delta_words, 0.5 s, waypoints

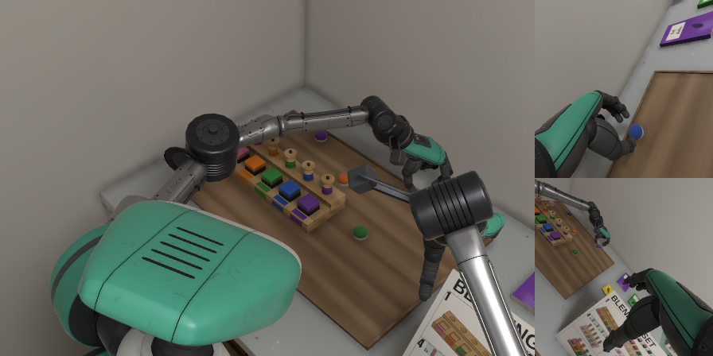R 210 649 542, 0 100 0, 52 0 85, 96, tips 15 -12 123, 21 106 124, 4 106 125, -13 107 122, -28 104 102. L 309 955 996, 5 100 1, -100 5 -8, 35, tips 15 -22 124, 23 -72 125, 6 -72 125, -10 -41 66, -22 -39 59. Base. Camera 1009, -1 68 73, 100 2 0

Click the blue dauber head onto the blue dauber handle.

R right 0 L right 1 down 28 near 1 close 2t500500500m500499500r500500500l500500500 B500500500
